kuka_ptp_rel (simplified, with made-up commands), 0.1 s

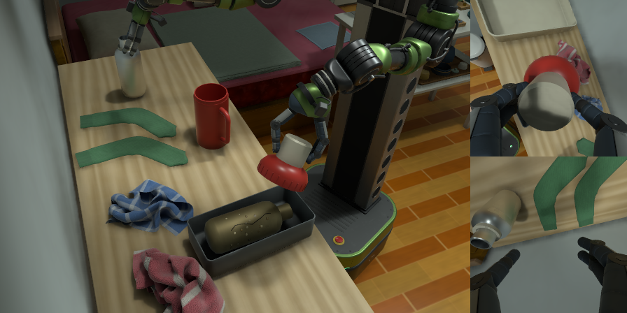R joints 27 19 83 -44 -83 -74, 577 -564 301, 39 -27 -88, 57 82 0, 90, tips 0 -54 146, 12 53 146, -12 53 146. L joints -1 4 105 28 -54 120, 640 188 337, 50 11 -86, 62 -73 27, 57, tips 0 38 145, 12 -37 146, -12 -36 146. Torso joints 823. Base. Camera 1226 600 959, -52 -53 -67, -72 70 0

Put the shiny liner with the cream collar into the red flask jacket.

R: PTP_REL {A1 -0.02, A2 -0.04, A3 0.08, A4 -0.01, A5 -0.03, A6 -0.01}
R: GRIP(90.6)
L: GRIP(42.0)
SET_base({forward -15.9, left -22.9, turn_left 0.01})
